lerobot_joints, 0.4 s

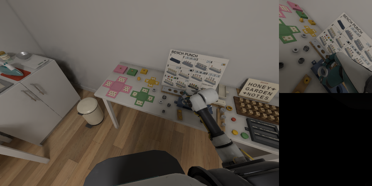R joints -2 36 107 23 -65 22, 449 -404 899, 3 0 -100, 98 -17 3, 32, tips 16 23 124, 24 70 125, 6 69 125, -10 42 56, -22 41 51. Torso joints 419. Base. Camera 69 -18 1517, 63 -10 -77, -17 -99 0
{"j1.pos": -2.0, "j2.pos": 35.6, "j3.pos": 107.2, "j4.pos": 23.0, "j5.pos": -65.4, "j6.pos": 21.8, "grip.pos": 33, "thumb_x.pos": 15.5, "thumb_y.pos": 22.6, "thumb_z.pos": 124.4, "index_x.pos": 23.7, "index_y.pos": 69.8, "index_z.pos": 125.1, "middle_x.pos": 5.9, "middle_y.pos": 69.2, "middle_z.pos": 125.4, "ring_x.pos": -10.4, "ring_y.pos": 42.1, "ring_z.pos": 55.9, "little_x.pos": -21.9, "little_y.pos": 41.4, "little_z.pos": 50.9, "t1.pos": 418.8, "forward.pos": 0.0, "left.pos": 0.0, "turn_left.pos": 0.0}

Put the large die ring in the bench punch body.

{"j1.pos": -8.0, "j2.pos": 50.6, "j3.pos": 101.3, "j4.pos": 24.7, "j5.pos": -58.5, "j6.pos": 42.9, "grip.pos": 18, "thumb_x.pos": 16.4, "thumb_y.pos": 37.5, "thumb_z.pos": 121.3, "index_x.pos": 22.6, "index_y.pos": 62.4, "index_z.pos": 123.5, "middle_x.pos": 5.9, "middle_y.pos": 61.9, "middle_z.pos": 123.2, "ring_x.pos": -10.7, "ring_y.pos": 42.4, "ring_z.pos": 55.6, "little_x.pos": -21.5, "little_y.pos": 41.4, "little_z.pos": 50.9, "t1.pos": 418.8, "forward.pos": 0.0, "left.pos": -0.2, "turn_left.pos": 0.0}
